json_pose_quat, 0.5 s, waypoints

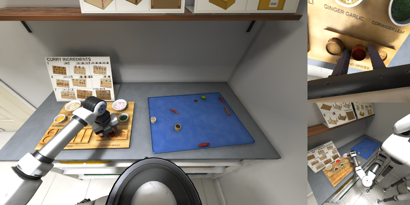R 525 227 45, -1 0 -100, 52 -85 -1, 43. Base. Head 0 48. Camera 249 0 596, 67 0 -74, 0 -100 0
{"arm": {"position": [0.525, 0.227, 0.045], "rotation": [0.002, -0.963, -0.269, 0.003], "gripper": 0.043}, "base": [0.000, 0.000, 0.000], "head": [0.000, 0.837]}

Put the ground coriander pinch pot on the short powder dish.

{"arm": {"position": [0.535, 0.207, 0.075], "rotation": [0.003, -0.963, -0.268, 0.003], "gripper": 0.048}, "head": [-0.002, 0.837]}
